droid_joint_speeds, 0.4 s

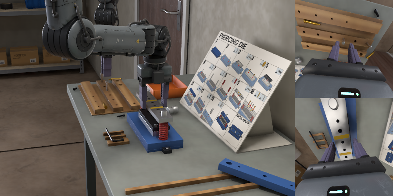R joints 1 0 -38 84 -5 -85 133, 345 -3 103, 0 0 -100, 100 0 0, 56. L joints 48 64 -106 99 -38 -24 116, 277 373 95, -1 0 -100, 0 100 0, 30. Torso joints 673. Base. Camera -58 -1219 605, 28 89 -35, 96 -29 1

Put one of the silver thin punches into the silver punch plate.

[-0.14, 0.07, 0.20, 0.39, -0.20, -0.23, -0.33, 0.48, -0.09, -0.13, 0.00, -0.21, 0.10, 0.05, -0.05, 0.68, 0.000, 0.000, 0.000, 0.000]
